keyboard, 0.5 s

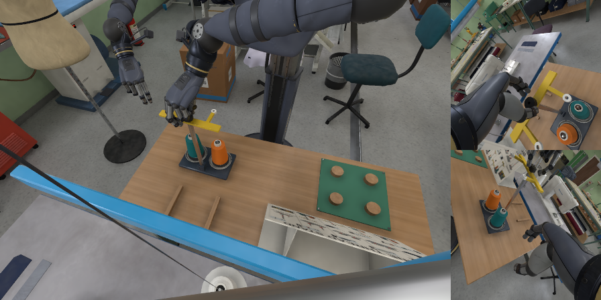R -335 496 644, 0 100 0, 36 0 -93, 62, tips 15 8 125, 24 85 126, 6 85 126, -10 40 66, -21 39 60. L -143 421 437, 0 100 0, 77 0 64, 36, tips 23 -20 125, 24 -71 125, 6 -71 125, -10 -40 66, -21 -39 60. Base. Camera 758, -5 80 59, 100 6 0

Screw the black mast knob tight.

L> a1 f1 w28 x3
